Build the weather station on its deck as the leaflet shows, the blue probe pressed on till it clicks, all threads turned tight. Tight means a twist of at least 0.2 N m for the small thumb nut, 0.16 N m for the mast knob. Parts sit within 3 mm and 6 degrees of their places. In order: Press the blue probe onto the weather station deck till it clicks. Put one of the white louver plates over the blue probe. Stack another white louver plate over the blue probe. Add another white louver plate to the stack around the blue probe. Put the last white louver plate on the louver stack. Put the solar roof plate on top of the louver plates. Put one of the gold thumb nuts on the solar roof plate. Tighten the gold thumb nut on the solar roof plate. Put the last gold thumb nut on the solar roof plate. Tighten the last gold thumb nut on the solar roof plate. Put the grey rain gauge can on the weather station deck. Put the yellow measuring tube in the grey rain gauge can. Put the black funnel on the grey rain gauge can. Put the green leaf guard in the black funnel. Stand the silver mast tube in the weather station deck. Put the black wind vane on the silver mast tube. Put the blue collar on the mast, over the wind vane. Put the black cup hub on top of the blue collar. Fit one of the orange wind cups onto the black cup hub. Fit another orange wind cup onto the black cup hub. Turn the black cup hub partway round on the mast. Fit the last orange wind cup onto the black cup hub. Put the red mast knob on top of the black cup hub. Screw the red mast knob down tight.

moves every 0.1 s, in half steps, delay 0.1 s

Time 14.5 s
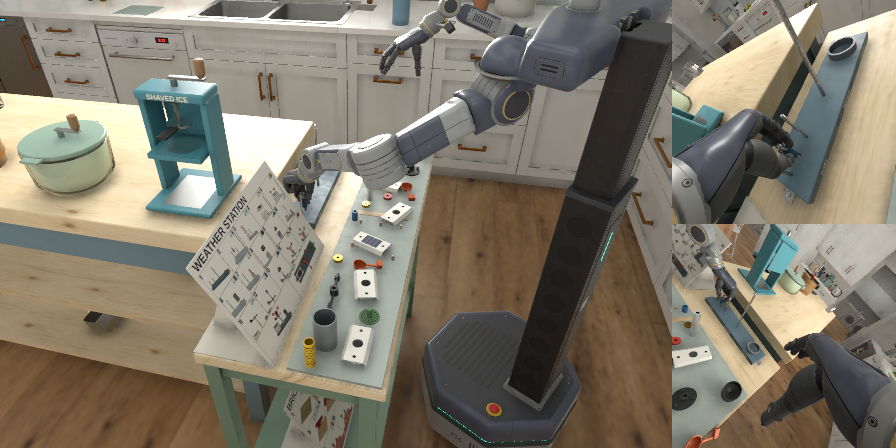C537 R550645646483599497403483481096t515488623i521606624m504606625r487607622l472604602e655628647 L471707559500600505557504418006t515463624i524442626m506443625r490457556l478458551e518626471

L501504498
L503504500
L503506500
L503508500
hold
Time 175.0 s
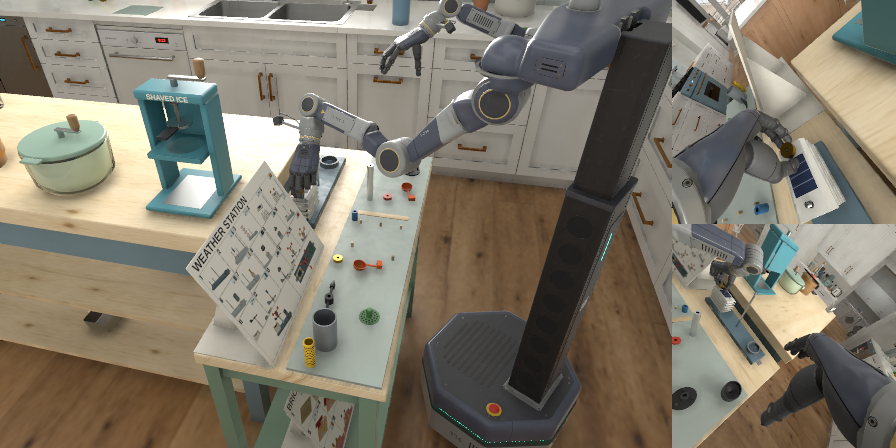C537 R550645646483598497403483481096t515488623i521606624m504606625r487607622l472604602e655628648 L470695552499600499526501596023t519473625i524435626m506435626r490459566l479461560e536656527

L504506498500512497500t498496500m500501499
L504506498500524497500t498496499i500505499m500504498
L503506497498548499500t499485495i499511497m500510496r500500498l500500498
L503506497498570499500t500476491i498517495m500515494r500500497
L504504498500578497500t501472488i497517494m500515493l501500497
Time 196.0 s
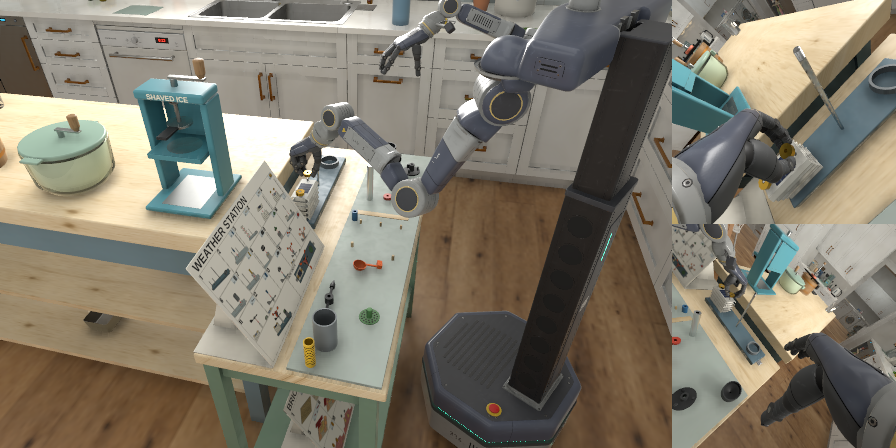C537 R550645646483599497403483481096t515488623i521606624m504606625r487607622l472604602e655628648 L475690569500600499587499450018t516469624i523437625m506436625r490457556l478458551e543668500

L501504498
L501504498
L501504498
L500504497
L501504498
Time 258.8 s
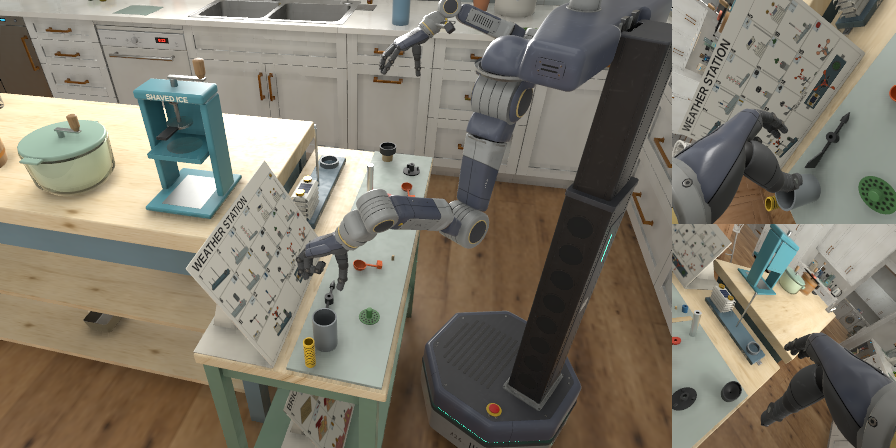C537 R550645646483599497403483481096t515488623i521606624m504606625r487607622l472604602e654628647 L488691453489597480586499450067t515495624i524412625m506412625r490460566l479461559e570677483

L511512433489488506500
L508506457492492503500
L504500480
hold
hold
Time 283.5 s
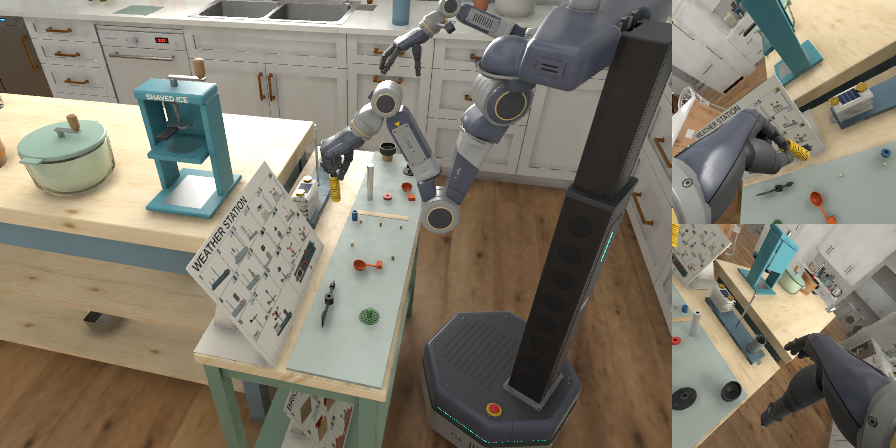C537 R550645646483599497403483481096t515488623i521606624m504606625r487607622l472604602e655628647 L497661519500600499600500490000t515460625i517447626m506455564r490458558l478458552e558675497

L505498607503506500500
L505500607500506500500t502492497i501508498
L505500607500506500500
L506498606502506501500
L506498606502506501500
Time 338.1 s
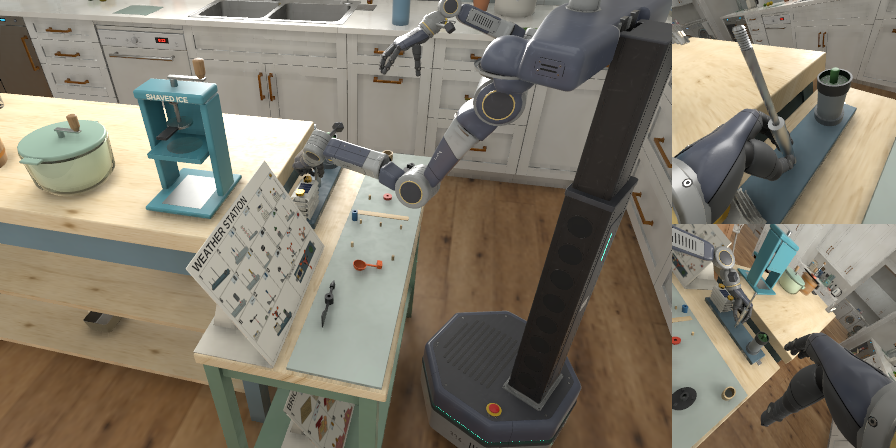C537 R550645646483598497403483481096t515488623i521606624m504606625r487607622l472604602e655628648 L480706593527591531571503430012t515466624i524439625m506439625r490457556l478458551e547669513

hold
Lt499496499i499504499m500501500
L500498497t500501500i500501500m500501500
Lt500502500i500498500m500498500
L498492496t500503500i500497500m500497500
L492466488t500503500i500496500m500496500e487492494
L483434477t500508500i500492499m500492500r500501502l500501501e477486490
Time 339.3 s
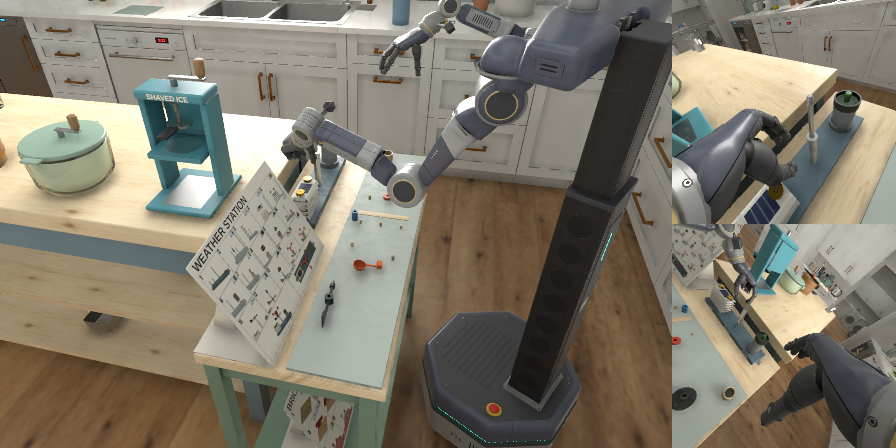C537 R550645646483599497403483481096t515488623i521606624m504606625r487607622l472604602e655628648 L474684580525592530573502432033t515477624i524429625m506430625r490460561l478461555e541666510

L518466394490486505500
L521472394489486504500r500500502
L518478394489486504500r500500502l501500501
L518496394489486504500r500500502
L519516395489486504500r500500502
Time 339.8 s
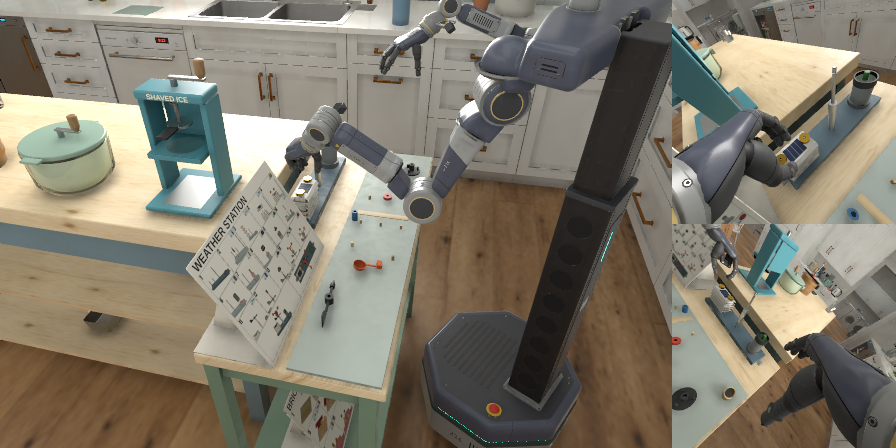C537 R550645646483598497403483481096t515488623i521606624m504606625r487607622l472604602e655628647 L478677551517595525582500443033t515477624i524429625m506429625r490460564l478460558e549671501

L519530395489486504500l500501501
L518534397489486504500
L517536398489486504500
L517538398489486504500
L517538398489486504500
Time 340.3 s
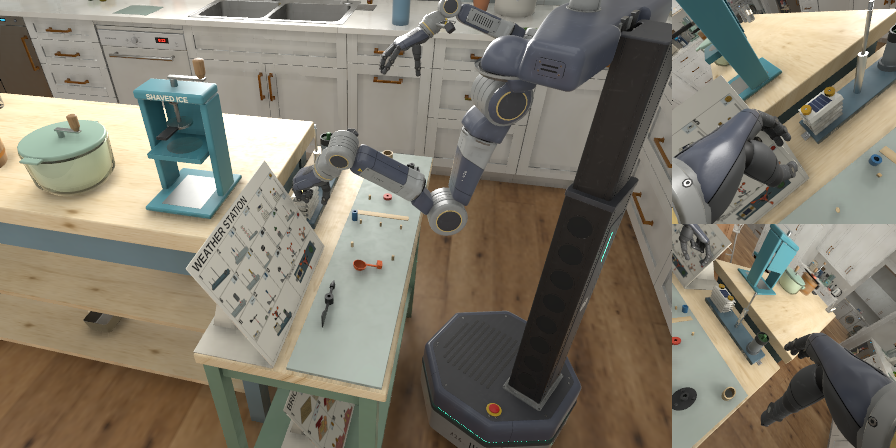C537 R550645646483598497403483481096t515488623i521606624m504606625r487607622l472604602e655628648 L482685523510598517589499455033t515477624i524429625m506429625r490460566l478461559e562677496

L518538399490486505500
L519538398490486505500
L518538397489486504500
L517538398489486504500
L517538401489486504500
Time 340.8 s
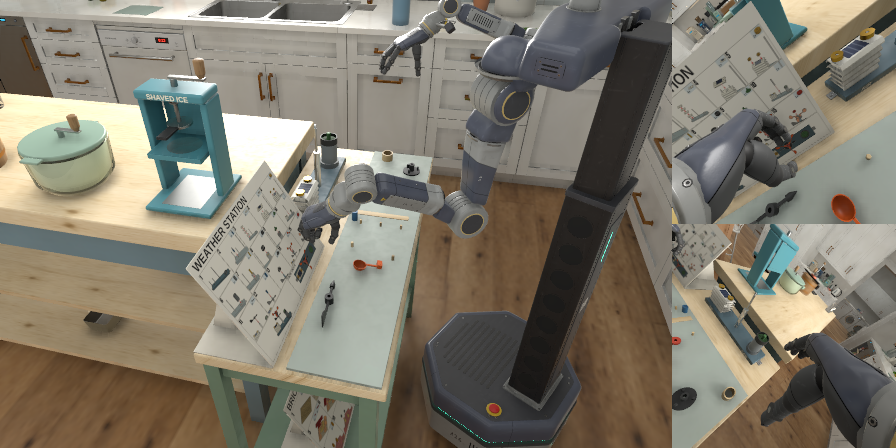C537 R550645646483598497403483481096t515488623i521606624m504606625r487607622l472604602e654628647 L486696494504599509595499467033t515477624i524429625m506429625r490460566l478461559e573679496

L517536401490486505500
L517536404490486505500
L514530420492488503500
L510520440493492502500
L506510468496496502500
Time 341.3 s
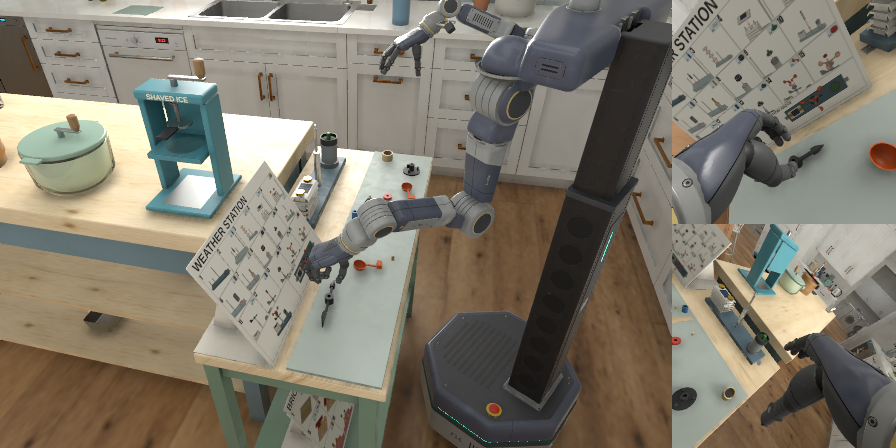C537 R550645646483598497403483481096t515488623i521606624m504606625r487607622l472604602e654628648 L490706470500600502598500479033t515477624i524429625m506429625r490460566l478461559e577680497

L504502490
hold
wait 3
L500500500
hold
hold
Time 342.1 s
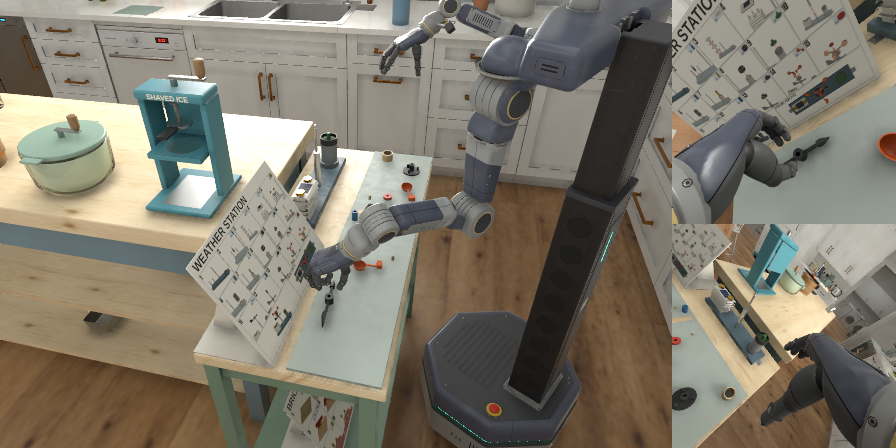C537 R550645646483599497403483481096t515488623i521606624m504606625r487607622l472604602e654628648 L490707467500600500598500480033t515477624i524429625m506429625r490460566l478461559e577680497

hold
L500518500500498500500
L500540500
L500546500
L500540500
L500524500
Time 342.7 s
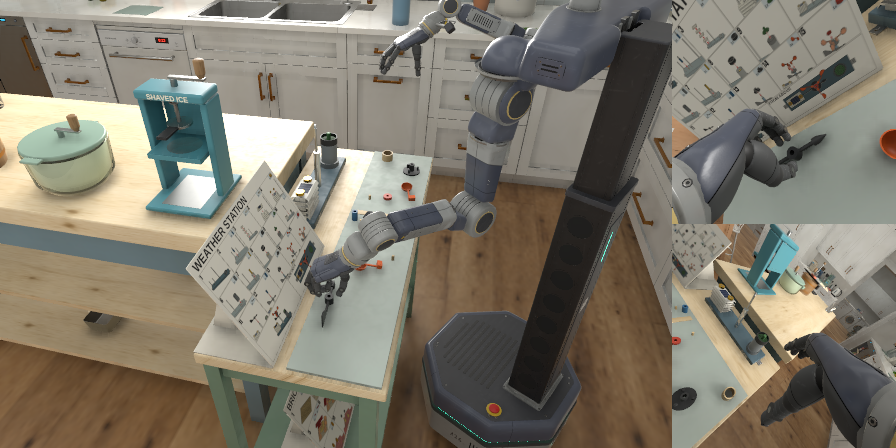C537 R550645646483599497403483481096t515488623i521606624m504606625r487607622l472604602e654628648 L490713468500600500598500481033t515477624i524429625m506429625r490460566l478461559e578680498

hold
hold
hold
Lt500493500i500508500m500508500
Lt500489500i500512500m500511500
Lt500497500i500503500m500502500
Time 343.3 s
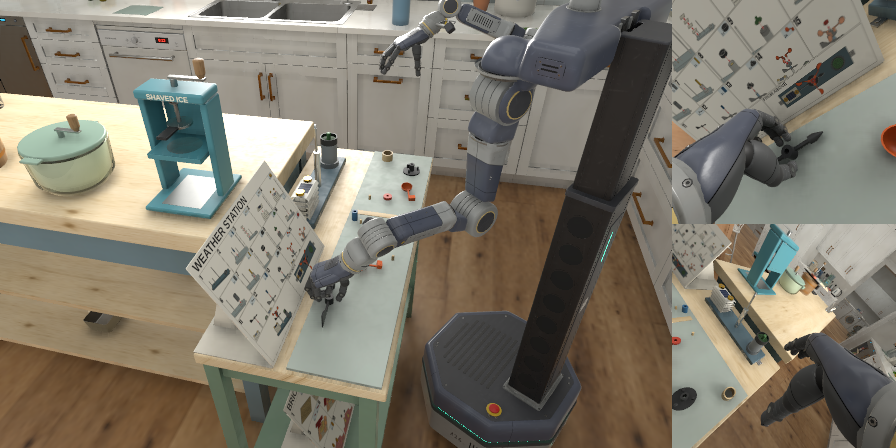C537 R550645646483599497403483481096t515488623i521606624m504606625r487607622l472604602e654628648 L489716468500600500598500481030t515476624i524431625m506431625r490460566l478461559e579680498

Lt500495499i499502499m500502499r500500499l501500499
Lt501490497i499504498m500504498r500500497l501500497
Lt501486496i499507498m500507497
Lm500506498r500500497l501500497
Lt501489497r500500497l501499497
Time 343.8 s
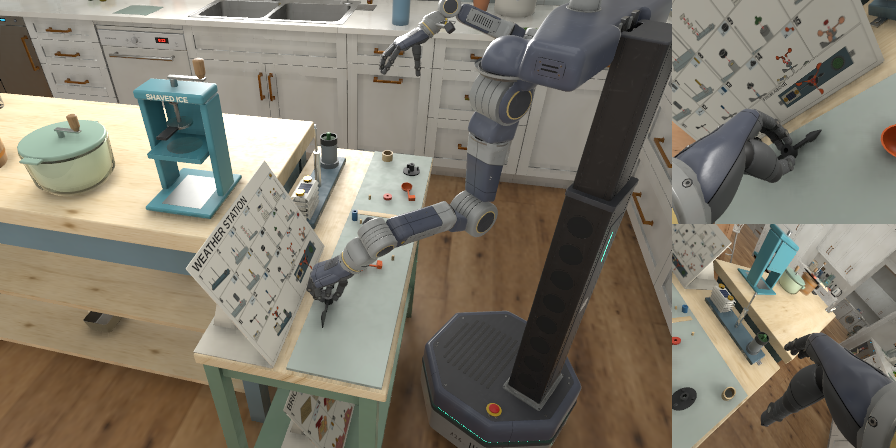C537 R550645646483599497403483481096t515488623i521606624m504606625r487607622l472604602e654628648 L489716468500600500598500481015t515467623i524437625m506438624r490460563l479461557e579680498

hold
Lr500500497l500500498
Ll500500498
Lr500499497l500500498
hold
L501484508
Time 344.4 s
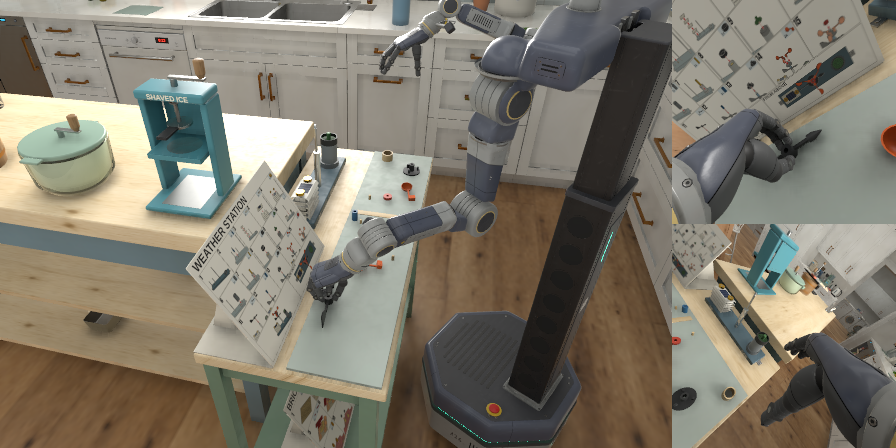C537 R550645646483599497403483481096t515488623i521606624m504606625r487607622l472604602e654628648 L489716468500600500598500481014t515467623i524438625m506438625r491460559l479460553e579680498

L499456523r499499499l500499499
L498440548
L496440575
L494444593500502500500r500499499l500499499
L494444598
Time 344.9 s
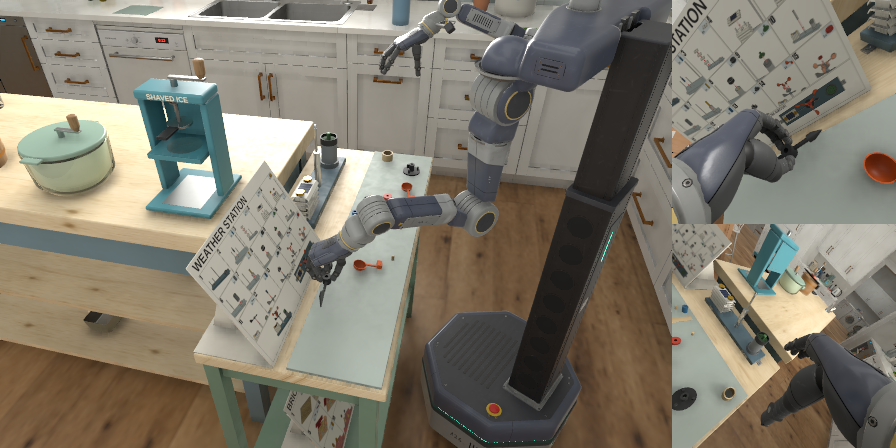C537 R550645646483599497403483481096t515488623i521606624m504606625r487607622l472604602e654628648 L488706478500600500598500481014t515467623i524438625m506438625r490459557l479459551e580680499

L494446598
L493446597500502500500
L493446597
L494446595503502500500e462496489
L494446595
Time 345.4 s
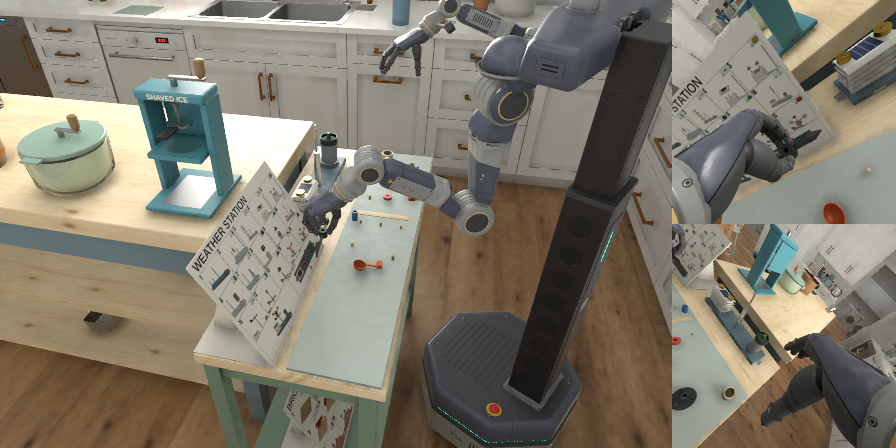C537 R550645646483599497403483481096t515488623i521606624m504606625r487607622l472604602e654628648 L486691505500600499598500479014t515467623i524438625m506438625r490458556l478458551e577680499

L493444594500502500500
L493444597
L494446595501502498500
L496446597
L496446597502502501500
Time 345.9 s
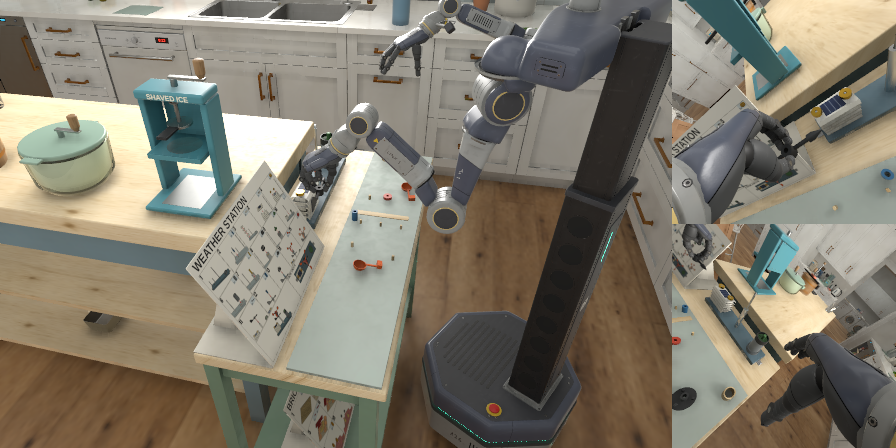C537 R550645646483599497403483481096t515488623i521606624m504606625r487607622l472604602e654628647 L484676532500600500598500478014t515467623i524438625m506438625r490458556l478458551e561676499

L494446595502502501500
L493444597
L493444597500502500500
L494446595
L494446595502502501500
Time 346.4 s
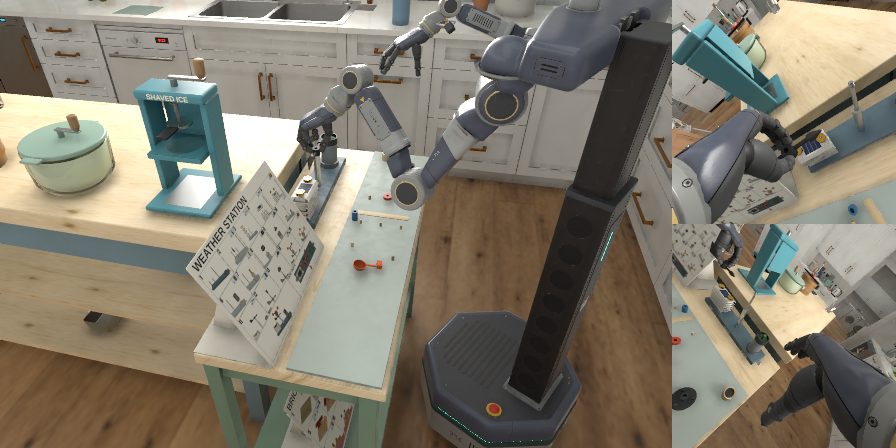C537 R550645646483599497403483481096t515488623i521606624m504606625r487607622l472604602e655628648 L482661559500600500597500476014t515467623i524438625m506438625r490458556l478458551e542666510

L494448595503502500500
L496464597
L496490600500502500500
L496514584e494472537
L497528553502502501500
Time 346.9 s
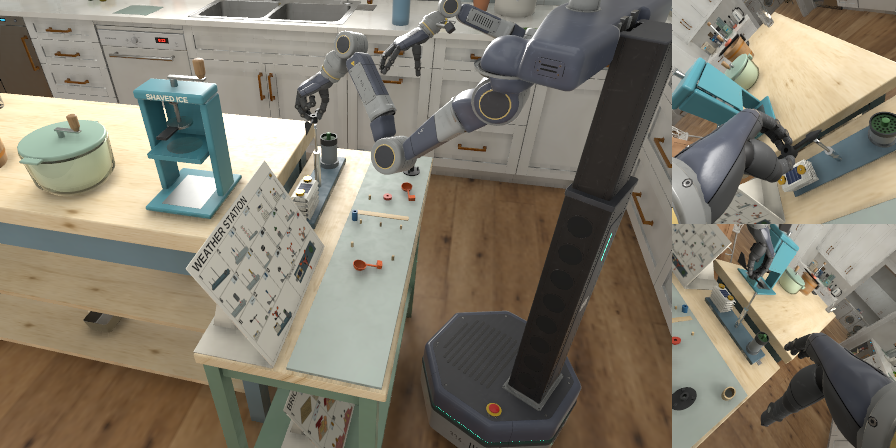C537 R550645646483598497403483481096t515488623i521606624m504606625r487607622l472604602e655628648 L481652586500600500597499475014t515467623i524438625m506438625r490458556l478458551e533652528

L498528524
hold
hold
hold
hold
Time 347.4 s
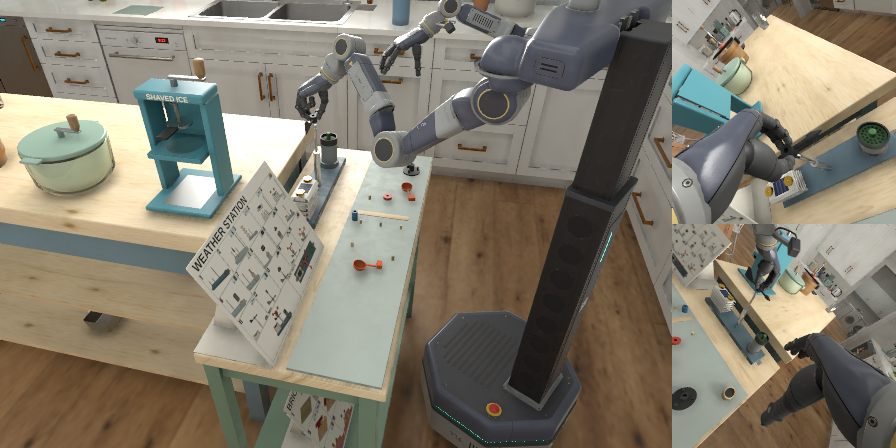C537 R550645646483598497403483481096t515488623i521606624m504606625r487607622l472604602e655628647 L480656594500600500597500474014t515467623i524438625m506438625r490458556l478458551e533652530

L501500498
hold
hold
L501498496
hold
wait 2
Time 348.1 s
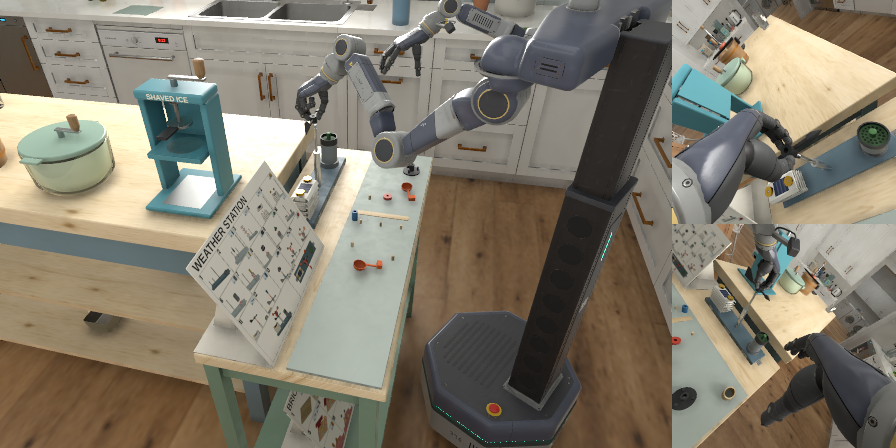C537 R550645646483598497403483481096t515488623i521606624m504606625r487607622l472604602e655628647 L480656594500600500597500474014t515467623i524438625m506438625r490458556l478458551e533652530

L506502500497502503500
L508504499493504505500
L508502499
L504500498
hold
hold
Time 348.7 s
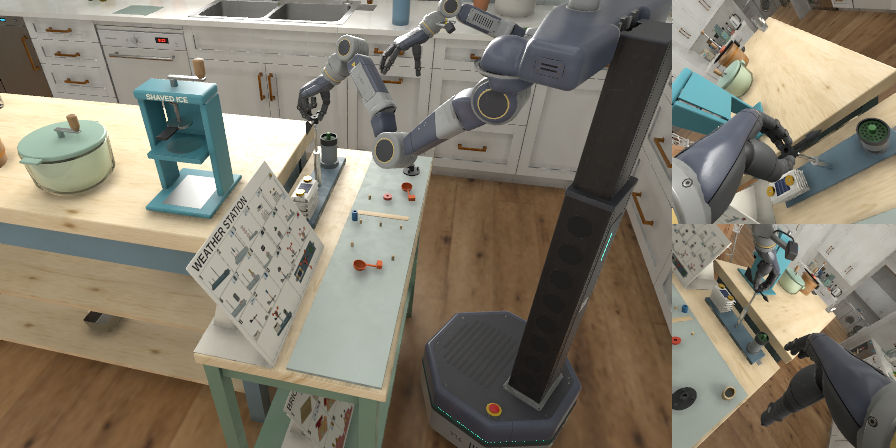C537 R550645646483598497403483481096t515488623i521606624m504606625r487607622l472604602e655628647 L481657594498600497596501473014t515467623i524438625m506438625r490458556l478458551e534652530

L501500498
L501502498500500503500
L503504497
hold
L501502498
L501504498
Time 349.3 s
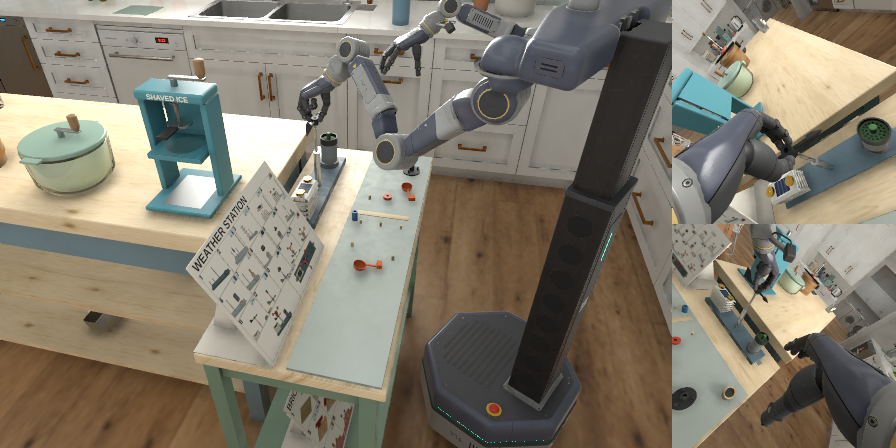C537 R550645646483598497403483481096t515488623i521606624m504606625r487607622l472604602e655628647 L481658594497600497596503473014t515467623i524438625m506438625r490458556l478458551e534653529

L501506498
L501504498
L500506497
L501508496
hold
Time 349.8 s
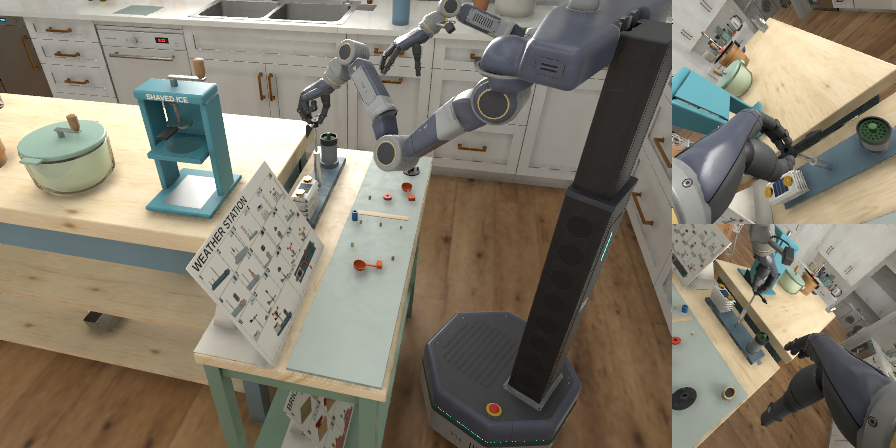C537 R550645646483598497403483481096t515488623i521606624m504606625r487607622l472604602e655628647 L481660594497600497596502473014t515467623i524438625m506438625r490458556l478458551e535654529

L501500498
hold
hold
L501520498
L501544498
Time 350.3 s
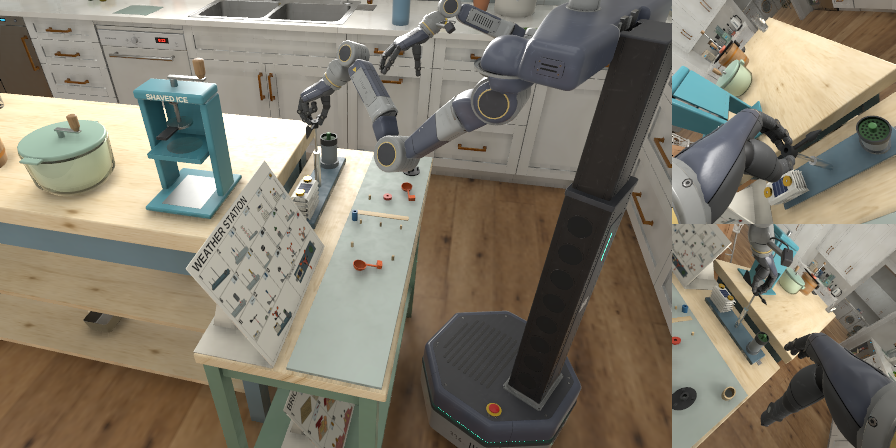C537 R550645646483598497403483481096t515488623i521606624m504606625r487607622l472604602e655628647 L481661594497600497596503473014t515467623i524438625m506438625r490458556l478458551e535654529

L503566497
L500576497
L500570497
L503554497
L503532497
